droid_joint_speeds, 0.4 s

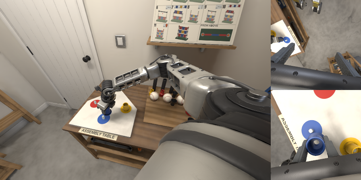R joints 80 43 -103 98 -112 57 39, 495 -169 117, 28 12 -95, 39 -92 0, 41. L joints 160 40 -112 101 -35 107 -122, 292 177 571, 0 0 -100, 0 100 0, 110. Torso joints 484. Base. Head -43 40. Camera 102 -58 587, 56 -52 -64, -68 -73 0

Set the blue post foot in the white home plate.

[-0.12, -0.32, 0.00, -0.43, 0.09, -0.13, -0.34, 0.72, 0.00, 0.00, 0.00, 0.00, 0.00, 0.00, 0.00, 0.00, -0.001, 0.000, 0.000, 0.000, 0.00, 0.00]
